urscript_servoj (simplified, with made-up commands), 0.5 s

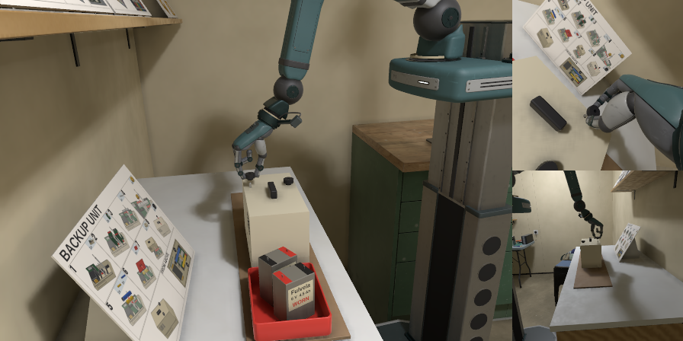R joints 0 51 115 -23 0, 583 18 207, 0 0 -100, 100 0 0, 10, tips 14 30 124, 15 64 125, 7 45 63. Torso joints 952. Camera 785 1007 587, -20 -92 -35, -97 23 -5
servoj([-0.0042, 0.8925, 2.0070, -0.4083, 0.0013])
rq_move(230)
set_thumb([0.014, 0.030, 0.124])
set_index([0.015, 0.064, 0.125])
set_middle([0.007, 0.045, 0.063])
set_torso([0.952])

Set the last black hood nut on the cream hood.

servoj([-0.0050, 0.9098, 1.9988, -0.4172, 0.0020])
rq_move(255)
set_thumb([0.015, 0.042, 0.120])
set_index([0.017, 0.052, 0.122])
